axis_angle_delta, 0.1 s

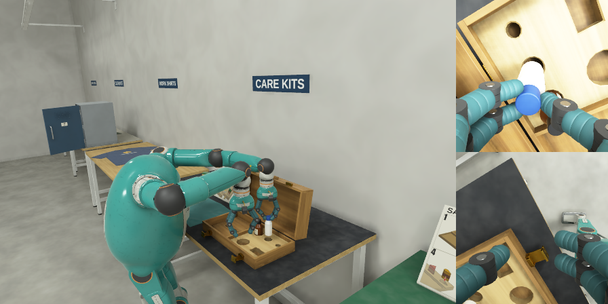R 353 -359 203, 0 0 -100, -100 -1 0, 39, tips 0 -29 145, 12 28 147, -12 28 147. L 503 -148 146, 2 -1 -100, -100 8 -2, 12, tips 0 14 145, 12 -15 146, -12 -15 146. Base. Camera 183 -1411 775, 12 96 -24, 99 -13 -4

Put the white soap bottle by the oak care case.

right position: 0.0 0.0 0.0; gripper: 4.0; thumb: 0.0 0.0 0.0; index: 0.0 0.0 0.0; middle: 0.0 0.0 0.0
left position: -0.4 0.0 -1.3; rotation: -0.30 -0.95 0.00 1.6; gripper: 0.0; thumb: 0.0 -1.0 -0.4; index: 0.0 0.9 -0.4; middle: 0.0 0.8 -0.3
base: 0.0 0.0 0.0
